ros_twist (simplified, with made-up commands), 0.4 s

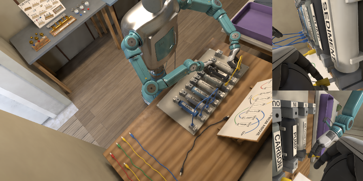R 511 57 168, 77 14 -62, -18 98 1, 18, tips 15 24 124, 16 70 125, 6 44 74. L 596 235 95, 85 -15 -51, 18 98 0, 3, tips 14 -35 124, 16 -60 125, 7 -45 63. Base. Camera 684 -619 1147, -45 21 -87, 70 69 -20

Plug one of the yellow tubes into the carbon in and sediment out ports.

right_twist: {linear: {x: 0.000, y: 0.000, z: 0.000}, angular: {x: 0.00, y: 0.00, z: 0.00}}
right_gripper: {position: 0.018}
right_thumb: {thumb_x: 0.000, thumb_y: 0.000, thumb_z: 0.000}
right_index: {index_x: 0.000, index_y: 0.000, index_z: 0.000}
right_middle: {middle_x: 0.000, middle_y: 0.000, middle_z: 0.000}
left_twist: {linear: {x: -0.002, y: 0.005, z: -0.022}, angular: {x: 0.00, y: 0.00, z: 0.00}}
left_gripper: {position: 0.000}
left_thumb: {thumb_x: 0.000, thumb_y: 0.000, thumb_z: 0.000}
left_index: {index_x: 0.000, index_y: 0.000, index_z: 0.000}
left_middle: {middle_x: 0.000, middle_y: 0.000, middle_z: 0.000}
cmd_vel: {linear: {x: 0.000, y: 0.000}, angular: {z: 0.000}}
